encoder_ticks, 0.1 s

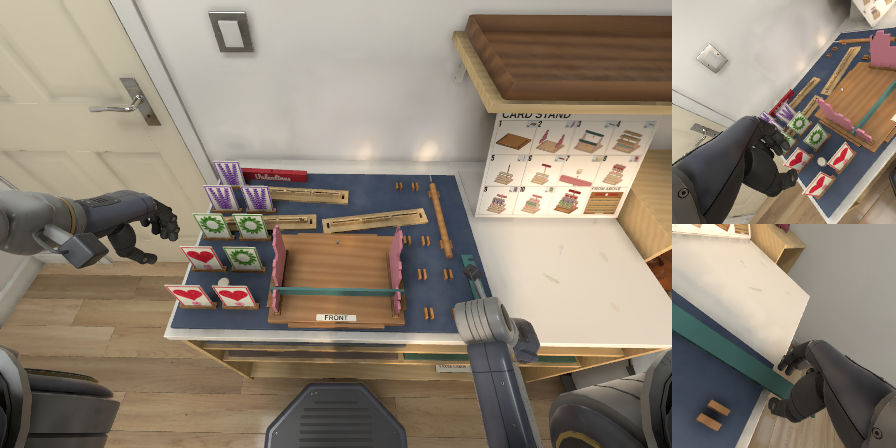R joints -11 -24 13 118 -34 -93 86, 260 -350 25, 0 -4 -100, 3 -100 4, 42, tips 15 18 125, 24 75 126, 7 76 125, -10 41 66, -21 39 60. L joints -91 -55 123 131 74 -99 6, 348 289 280, 0 0 -100, -95 32 0, 30, tips 15 -24 124, 21 -69 125, 4 -69 125, -12 -70 122, -28 -72 109. Torso joints 631. Base. Head 0 54. Camera 104 1 682, 58 0 -81, 0 -100 0
1918,1777,2192,3388,1660,995,3029,42,15,18,125,24,75,126,7,76,125,-10,41,66,-21,39,60,1013,1419,3447,3537,2891,926,2111,30,15,-24,124,21,-69,125,4,-69,125,-12,-70,122,-28,-72,109,631,0,0,2048,2048,2668

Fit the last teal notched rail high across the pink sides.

1919,1775,2191,3378,1661,1005,3034,42,15,18,125,24,75,126,6,75,126,-10,41,65,-21,39,60,1013,1420,3446,3537,2890,926,2110,30,15,-24,125,21,-69,125,4,-69,125,-12,-70,122,-27,-72,109,631,0,0,2048,2049,2667
